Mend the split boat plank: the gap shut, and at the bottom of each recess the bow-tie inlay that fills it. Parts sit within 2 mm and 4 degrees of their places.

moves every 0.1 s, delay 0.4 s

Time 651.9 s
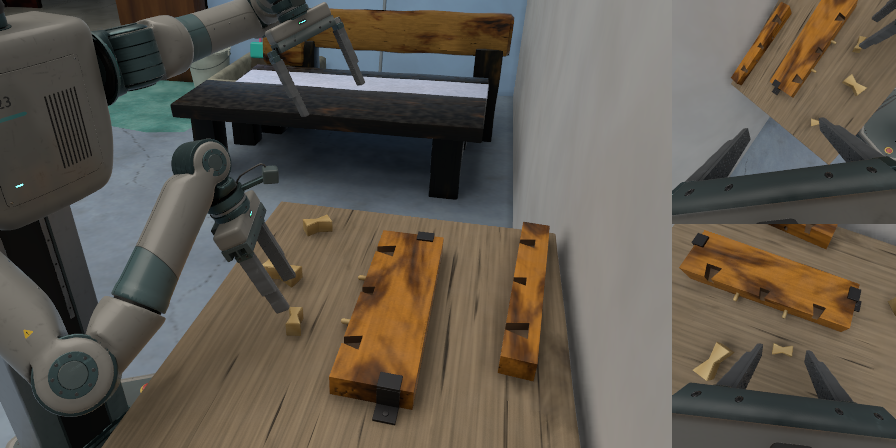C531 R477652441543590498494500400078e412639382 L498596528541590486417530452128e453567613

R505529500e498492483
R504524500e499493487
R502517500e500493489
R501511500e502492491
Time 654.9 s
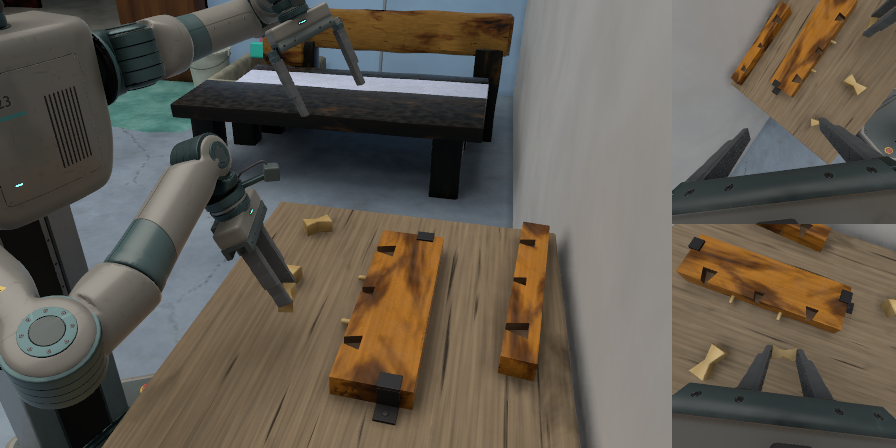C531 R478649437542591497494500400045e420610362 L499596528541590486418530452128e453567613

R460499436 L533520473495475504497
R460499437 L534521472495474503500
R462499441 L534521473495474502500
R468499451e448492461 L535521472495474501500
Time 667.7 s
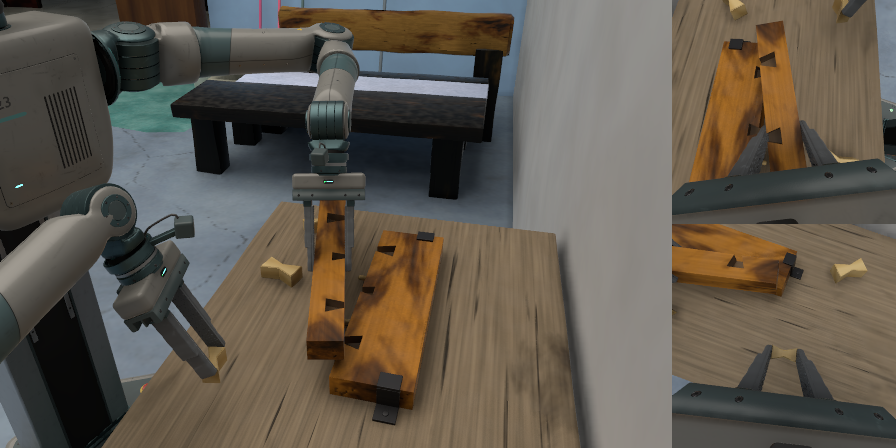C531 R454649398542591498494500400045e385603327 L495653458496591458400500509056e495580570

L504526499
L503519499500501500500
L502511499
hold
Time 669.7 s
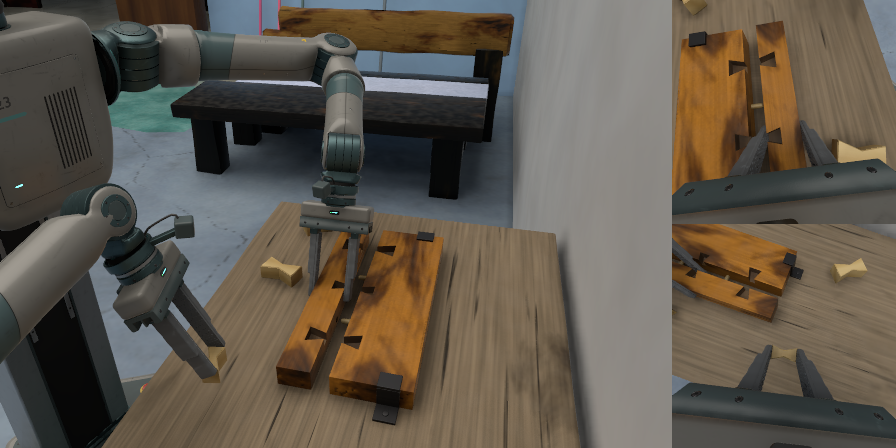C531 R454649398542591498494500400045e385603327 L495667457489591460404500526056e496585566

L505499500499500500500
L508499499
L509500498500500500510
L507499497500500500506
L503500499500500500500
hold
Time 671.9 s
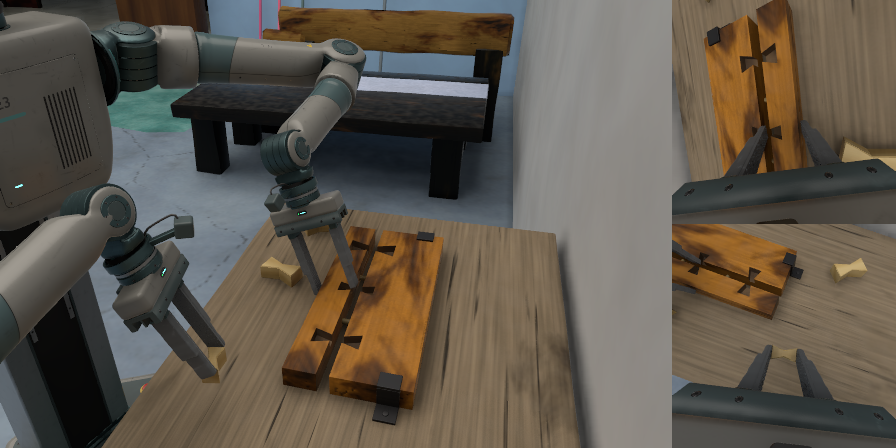C531 R454649398542591498494500400045e385603327 L499662458534590475411540521062e501586553

hold
L503499500
L500499500
L497499501
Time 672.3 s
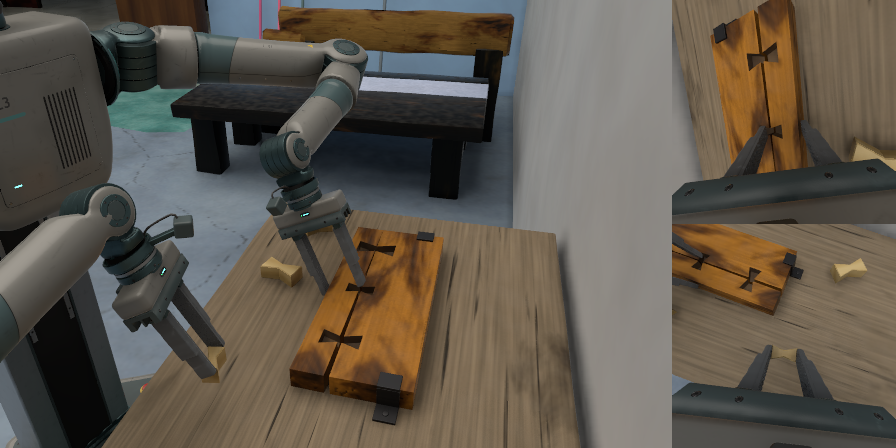C531 R454649398542591498494500400045e385603327 L503662457536590476411541521063e502585553

L495499502
L495499502
hold
hold
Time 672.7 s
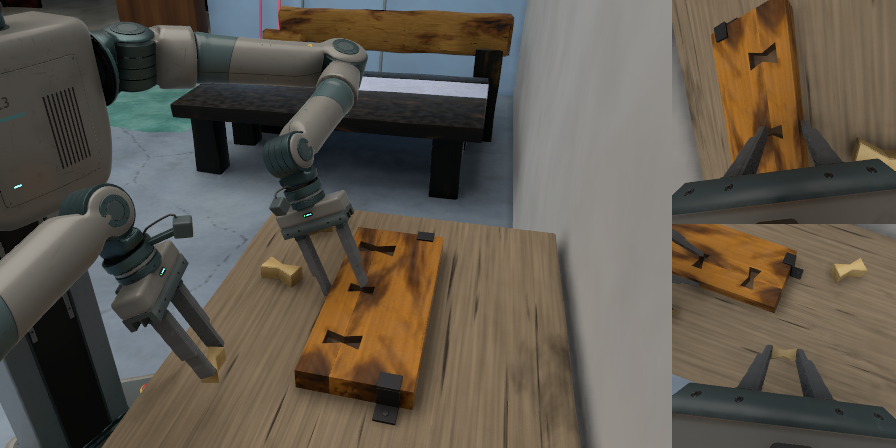C531 R454649398542591498494500400045e385603327 L503662457536590476411541521063e502585552

hold
hold
hold
hold
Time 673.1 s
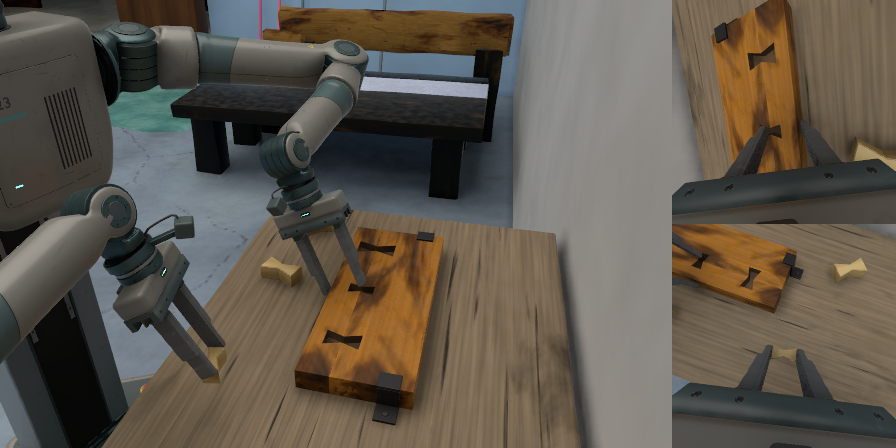C531 R454649398542591498494500400045e385603327 L502662457537590476412542521062e502586553

hold
L498500500
hold
hold
L499499500
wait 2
R504499506500496500500 L498487501
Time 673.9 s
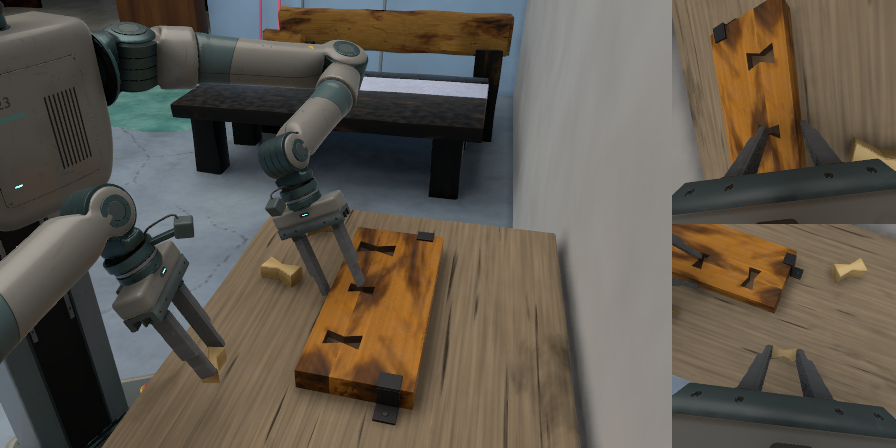C531 R454649398542591498494500400045e385603327 L502662457537590476412542521062e502586553

R511499513500492500500 L497475502
R521498523500485500500 L496457508499498501500e500474510
R529498531500480499500 L496449517499496503500
R534498537500476499500 L497459536498492507500
R537498539500475499500 L498478555497488511504
R538497540500474499500e532492519 L498496570495485514500
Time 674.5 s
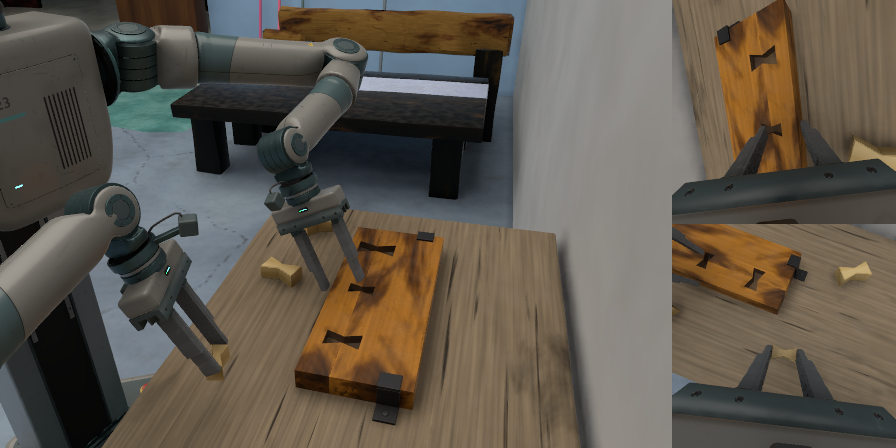C531 R457649401542591500501500400045e387602328 L501657458537590476412542521062e502583554

R538497541500474500500e533491520 L496503576494484515507
R537497541500474499500e533491522 L492506578493483515500
R537497540500474499500 L488506577492483514506
R536498539501474499500 L484506576491483513500
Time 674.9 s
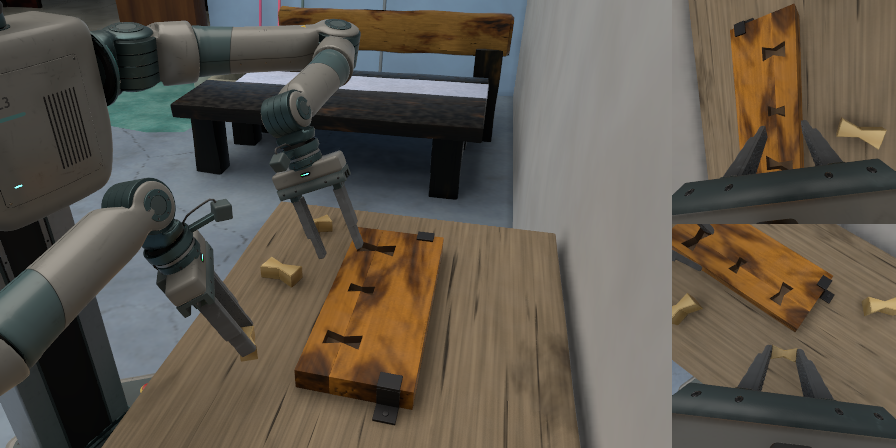C531 R468649412541591511526500404045e397601333 L501647471531592477407534510066e495576570

R536498539501473499500 L480505574491483512509
R536497539501474499500 L476505572491484512500
R536497539500474499500 L473504568491485511505
R536497539500474499500 L475503557492487509500
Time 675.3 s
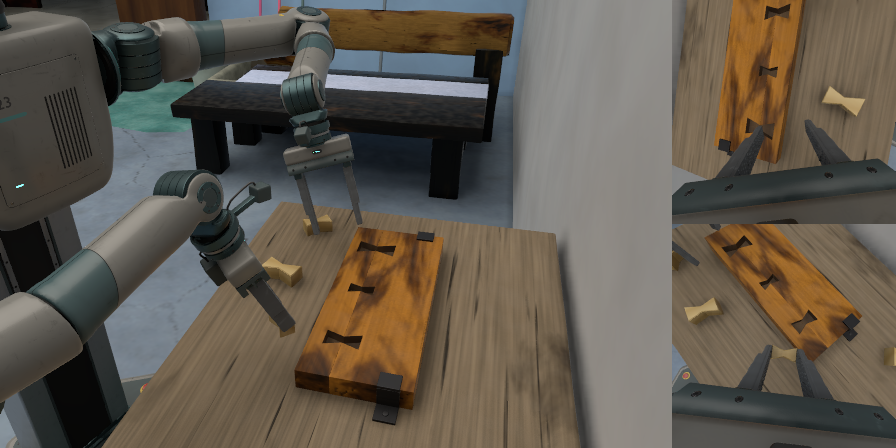C531 R478648423537591520549500413045e405599339 L499649492522594475402521493077e481574590

R536498539500474499500 L478502544493490506500e439489530
R536498539500474499500 L484501529495493504500e458495518
R536498538500474499500 L488501519497495503500
R535500537500474499500 L493500510
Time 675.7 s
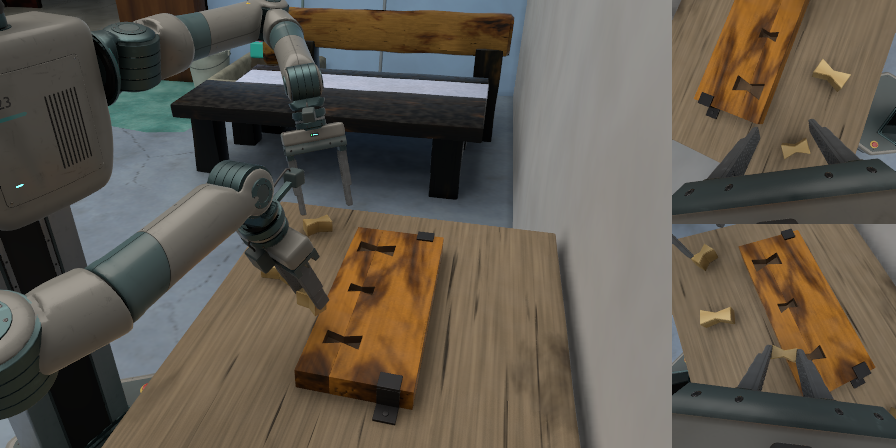C531 R490648435529591530572500430045e415597348 L492651514515594468403507475091e456570611

R532504534500476499500
R525510527500481499500
R517515519500487499500
R509516510500493499500
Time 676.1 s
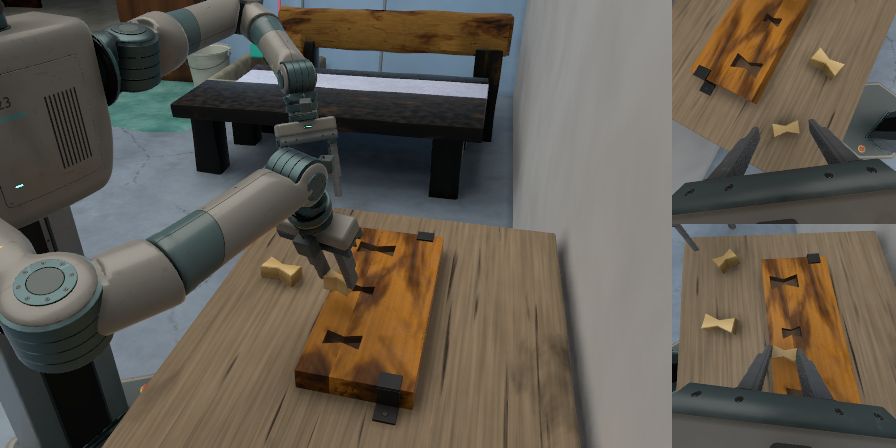C531 R501648447520591537588500453045e426595361 L488652524513592464406501467091e439567620

R503513505
R500508502
hold
hold
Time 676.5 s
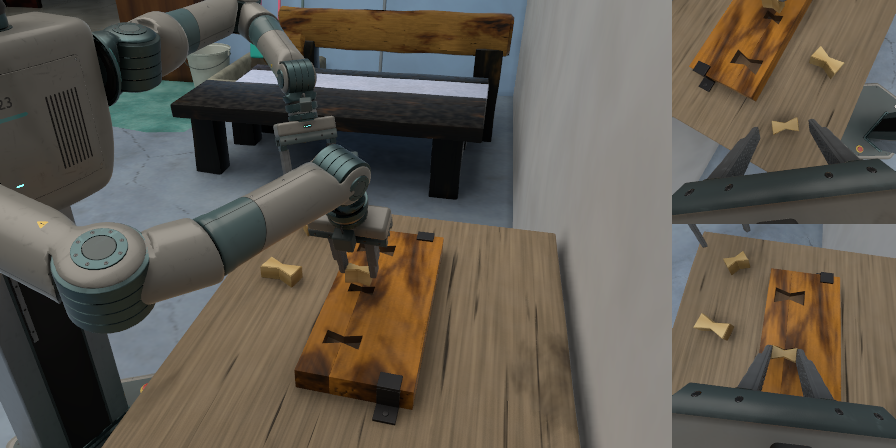C531 R510651456512591541596500472045e434594375 L487652525513592464406500466091e438567620

hold
hold
hold
hold
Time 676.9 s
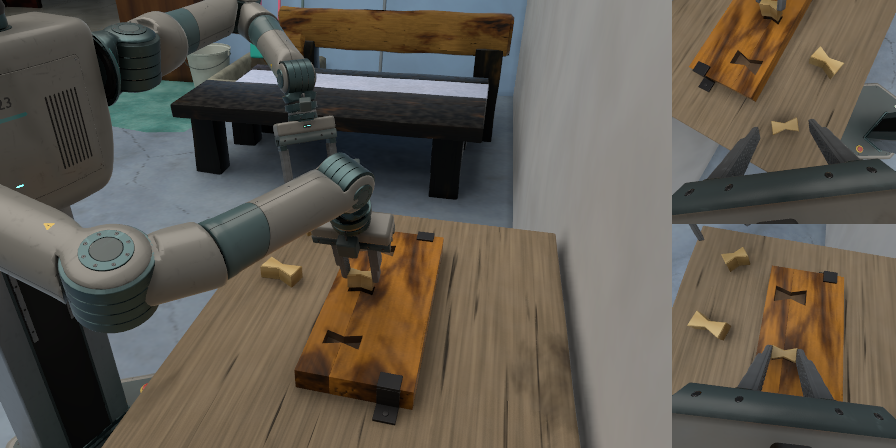C531 R510654457512590541596500473045e434596378 L487652525513592464406500466091e438567620

R499500499500499500500
R499502499
R499505499
R498506499
R498507499
R498506499
R498507500
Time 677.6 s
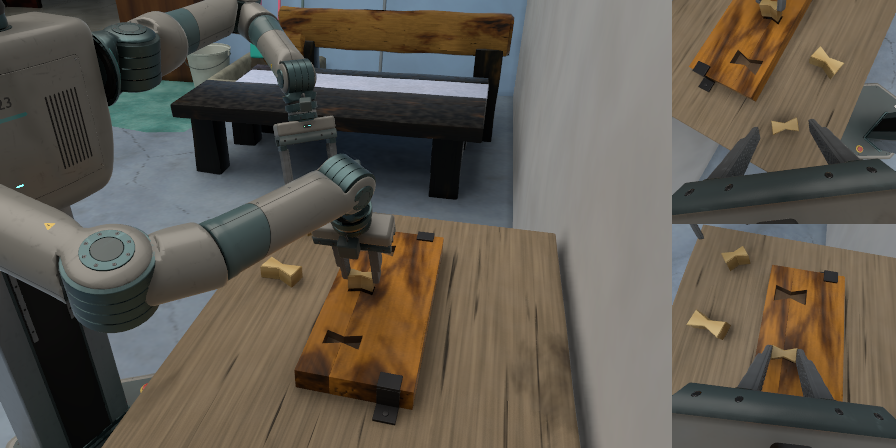C531 R510655457511591541597500474045e434596378 L487652525513592464406500466091e438567620

R499507500
R499507500
R499507500
R499506500
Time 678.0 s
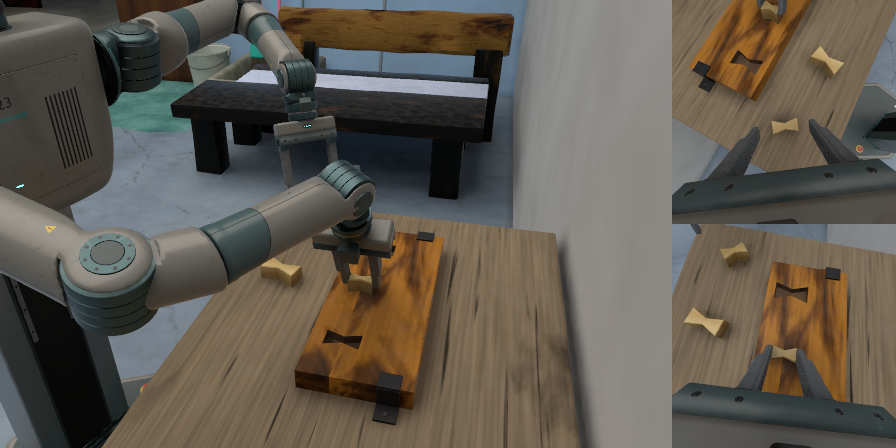C531 R510657456511591541597500474045e434597378 L487652525513593464406500466091e438567620

R499503500
R499500499500500500514
hold
hold
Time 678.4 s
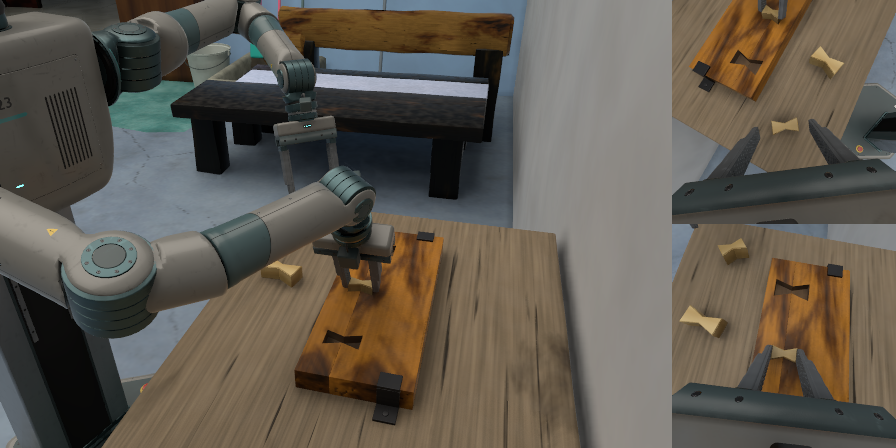C531 R510660457511591541597500474045e434599379 L487652525513592464406500466091e438567620

hold
R498498500
hold
hold
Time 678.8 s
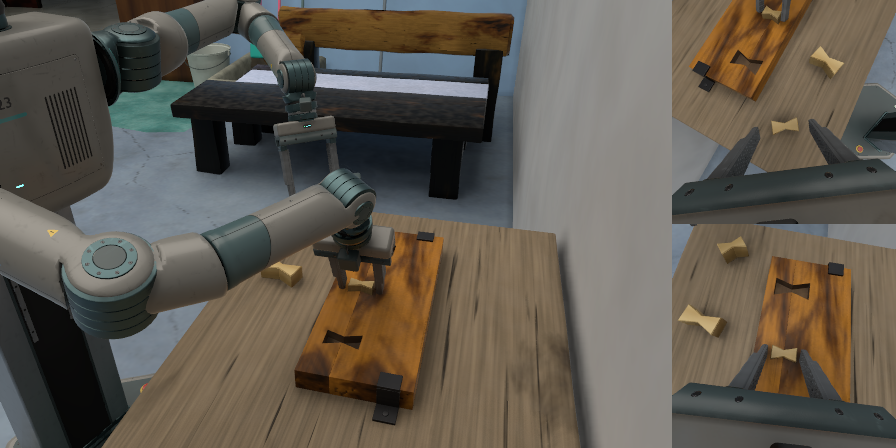C531 R510660456511591541597500474059e434599379 L487652525513593464406500466091e438567620

hold
R499490499 L499507499500500500496
R498482498 L499515497500500500489
R498472498 L500525495
R498468497 L500530494500500500496
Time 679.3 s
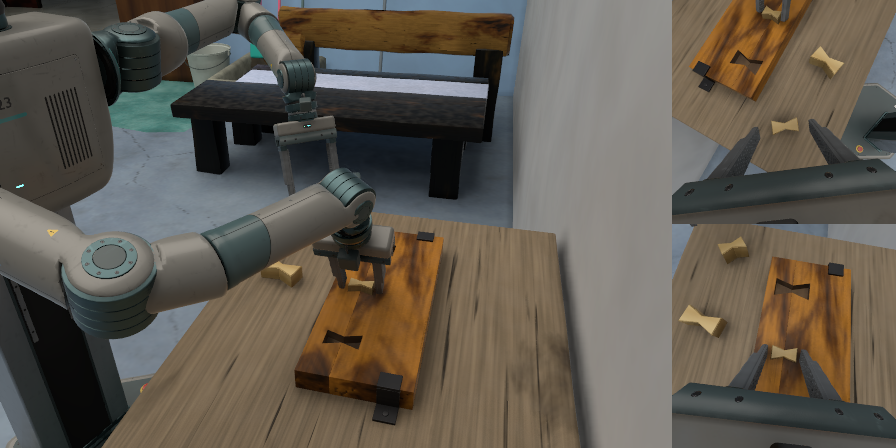C531 R510660457511591541597500474059e434599379 L487652525513592464406500466091e438567620

R498465497 L500529495
R498465495 L500525496
R497468495 L500517497
R497472494 L499511498500500500469
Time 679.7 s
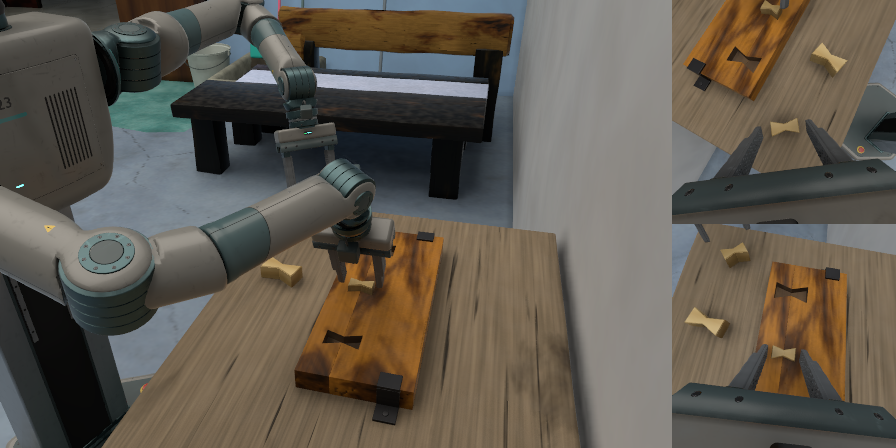C531 R510654456511591541597500474059e434596377 L488658524513592464406500466076e441567619

R497478495 L499506499
R497485496 L499502499
R498491498 L499495499
R499495499 L499485498
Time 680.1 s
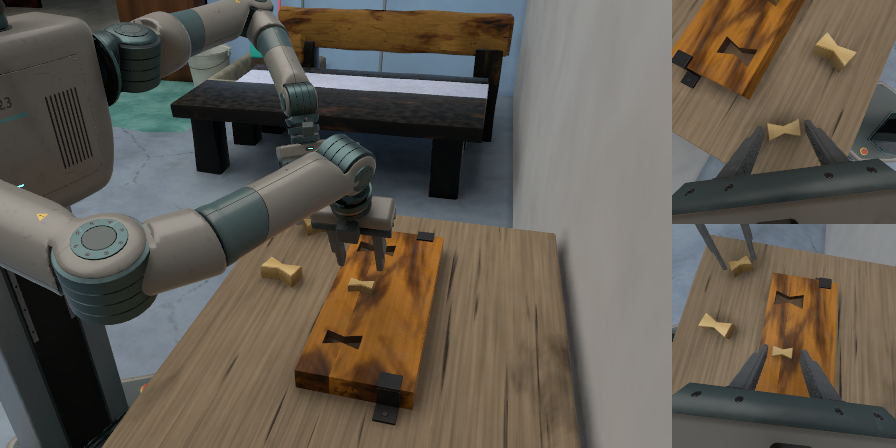C531 R510644455511591541597500474059e435590375 L488665523513593464406500466059e445568617

L500470494
L500457490
L499456488
L500464489
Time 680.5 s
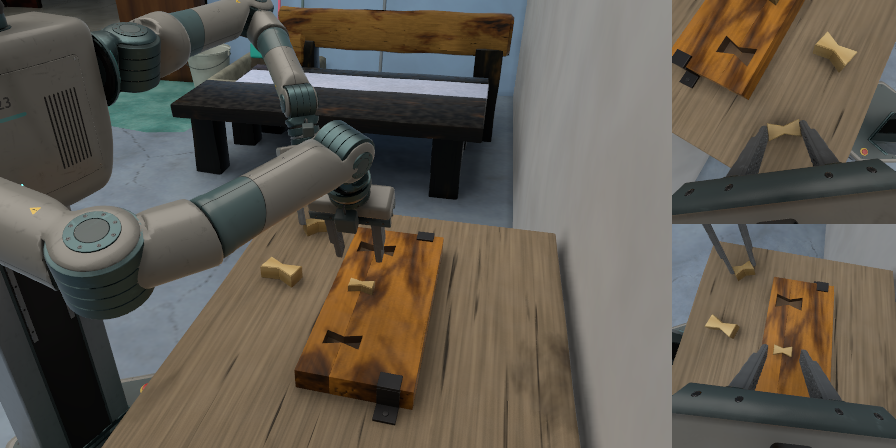C531 R509641454511591541597500474059e435588374 L488665523513593464406500466059e445568617

L500477492
L500488496
hold
hold
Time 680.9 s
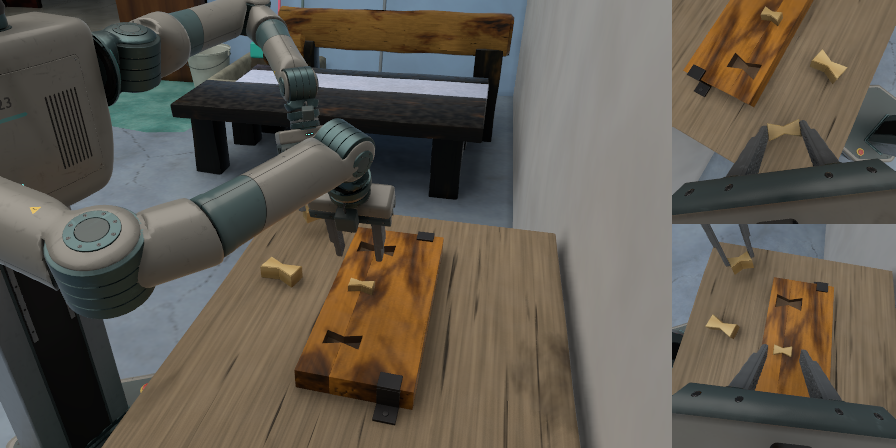C531 R509640454511591541597500474059e435588374 L488653520513593464406500466059e444567618

hold
hold
R491499492500504499503 L500499489500502499500
R483500482500508500508 L502499477500504499500
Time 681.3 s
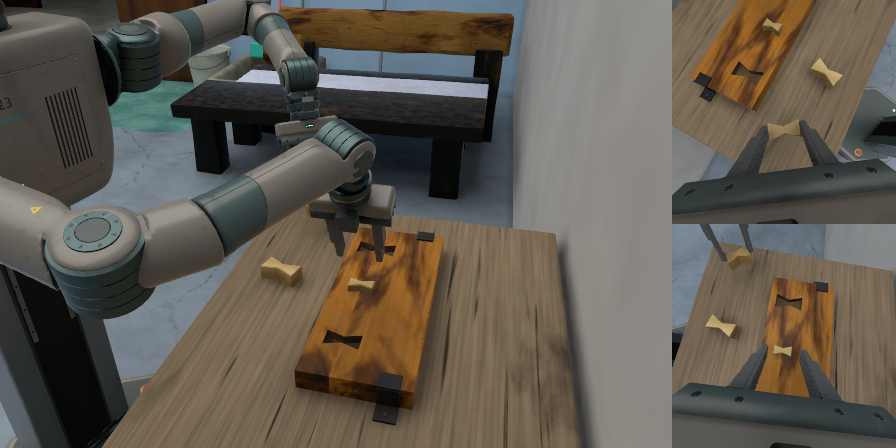C531 R510640454511591541597500474059e435588374 L489649519512593464406500466059e444567618

R471500468500515500500 L504498458500508499500
R461500456500520500505 L506497442500510500500
R453500449500524500500 L507497432500512500500
R450500446500525500505 L508497427500513500500e574513446
R448500445500526501500 L507497426500513500500e571509441
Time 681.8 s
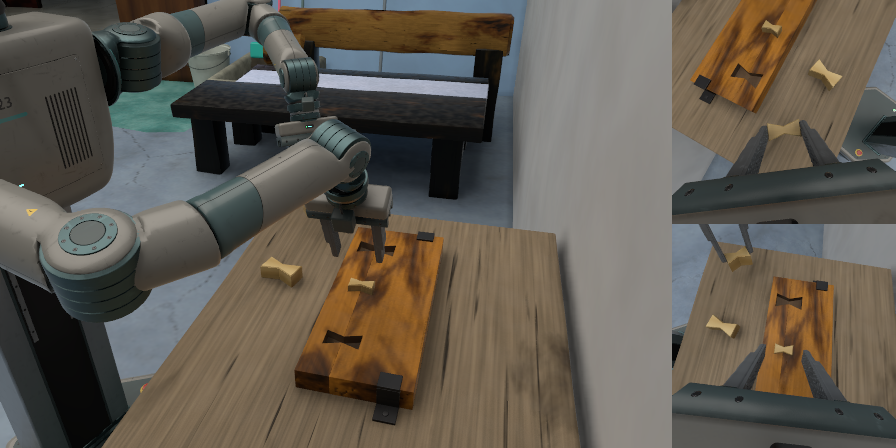C531 R508640452512591540596500471067e433588371 L489649517512592464405500468059e447568616

R448500445500526501505 L508497425500513499500
R447500444500526501500 L508497425499513499500
R447500444500526501505 L508497425499513499500
R447500443500527501500 L507497425499514499500
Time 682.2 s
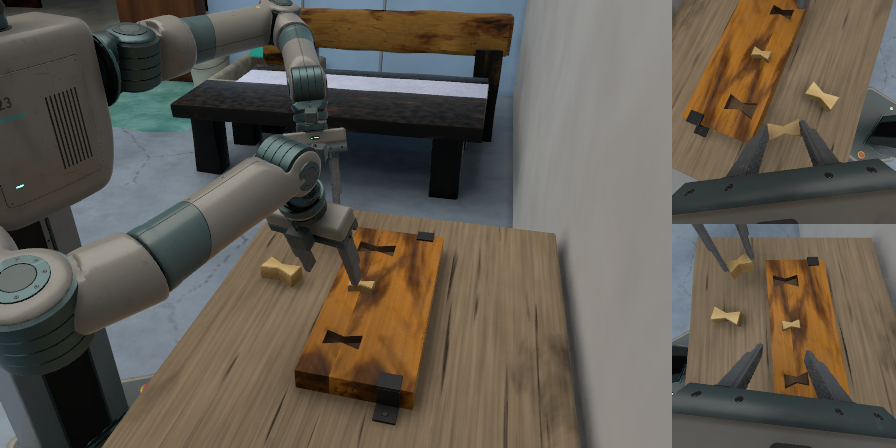C531 R496641438522591536587499450077e421590353 L491649498508593463402500479059e466572604

R447501443500527501506 L508497425500514499500
R447501443500527501500 L508497425500513499500
R447501443500526501504 L508497425500513500500e535504425
R448501445500525501500 L508497426499513500500e529502425
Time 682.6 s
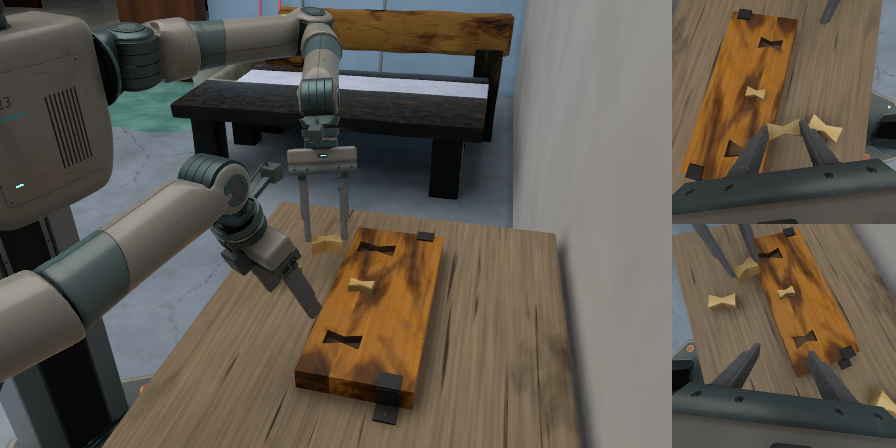C531 R480641421531591529569499428087e405590337 L494649475503593462400500493059e486574585

R451500448500524501500 L508498426499513500500e525500425
R459500456500520501500 L507500429499513499500e520502426
R468500466500516501503 L507504435499512499500
R478500477499511501500 L505510451500509499500
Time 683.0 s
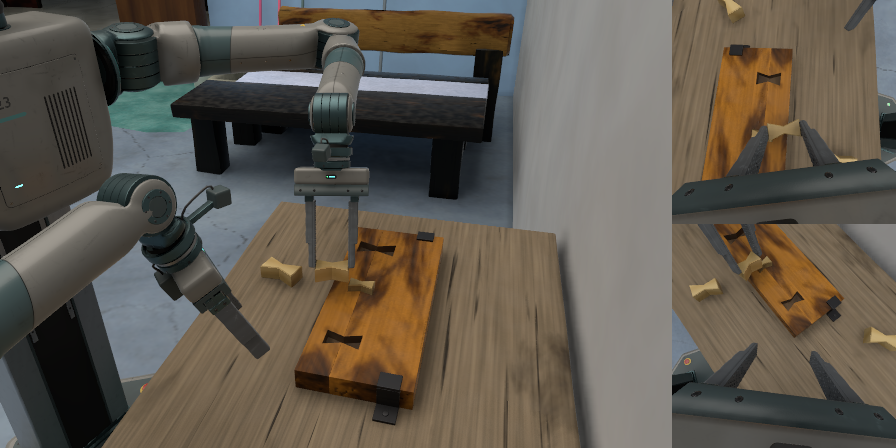C531 R462641401538591518543500410097e382592322 L497648449496593463400500509059e501576556

R486499486499507501500 L504515468
R491499493 L502516484
L500514493
hold
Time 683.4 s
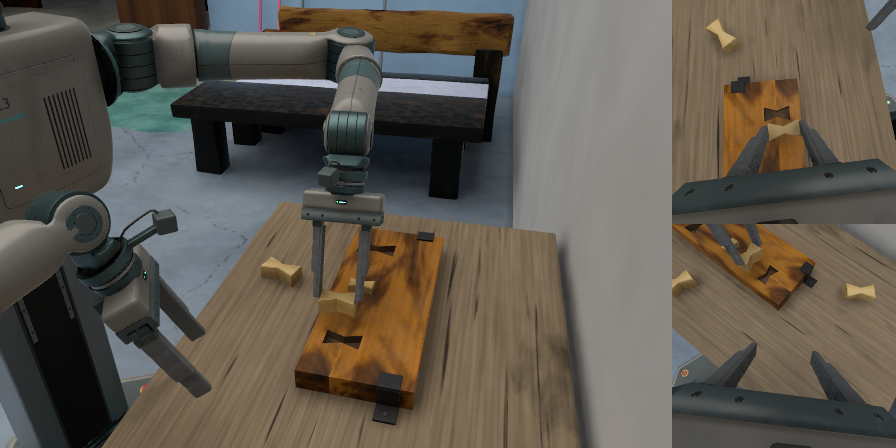C531 R451642389540591510524500403100e370591317 L499648430492593463402500521059e506577540

hold
hold
hold
hold
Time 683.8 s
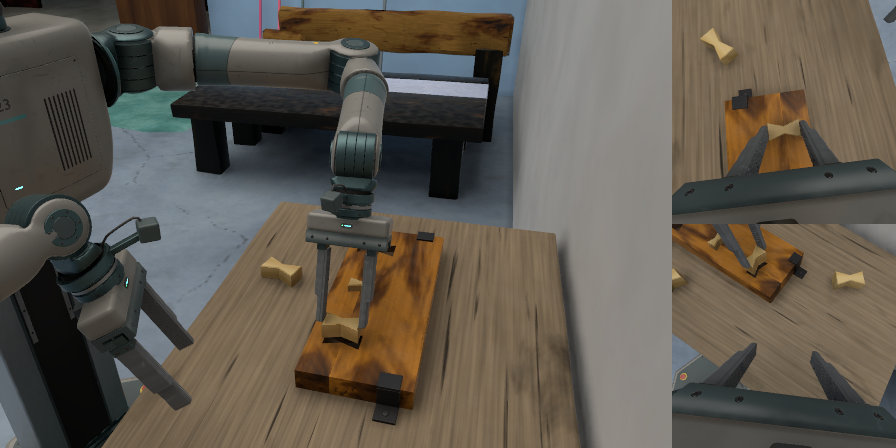C531 R447642385540591507518500402100e366591316 L501653422490593464403500526059e507580531

hold
hold
hold
L500499501
R500500501
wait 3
L499499501
hold
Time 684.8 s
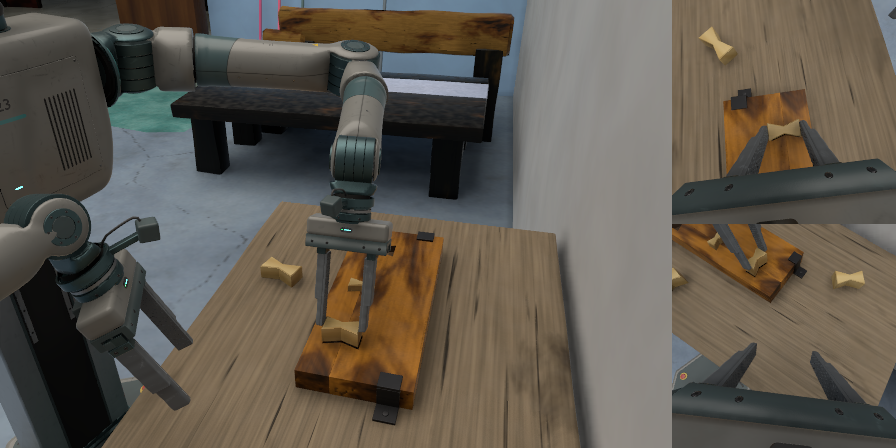C531 R447642385540591507518500402100e366591316 L501654421491593463403500526059e507580531

hold
L499500501500501500500
L499503501
L500505501
L499507501
L499507501
L499507501
L499507500499500500500
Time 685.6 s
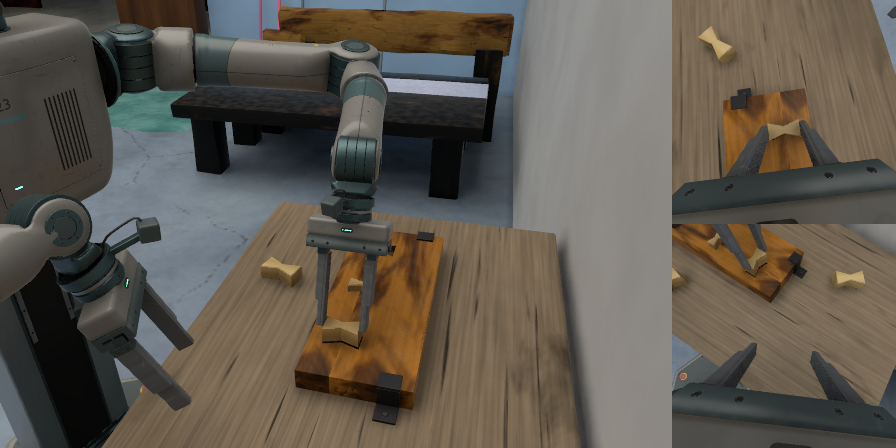C531 R447642385540591507518500402100e366591316 L501655422490593464404500526059e507581531

L499507500
L499507500
L499507500
L499507500
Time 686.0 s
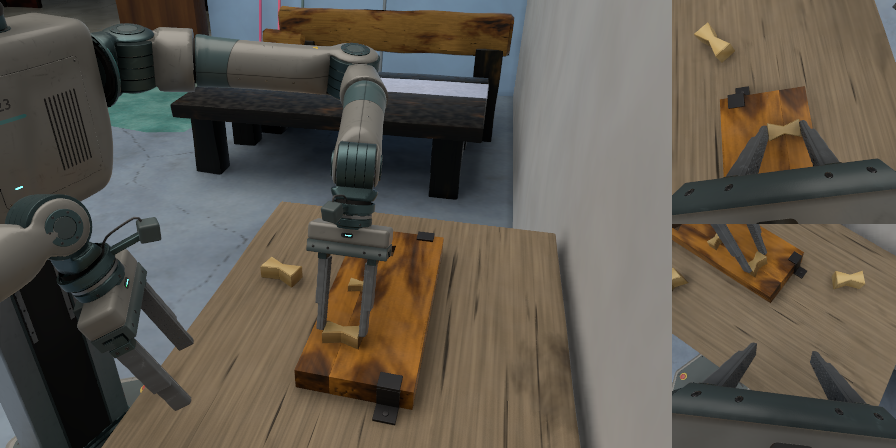C531 R447642385540591507518500402100e366591316 L501658422490593464404500527059e507582531

hold
L499504500500500500514
L499503500
hold
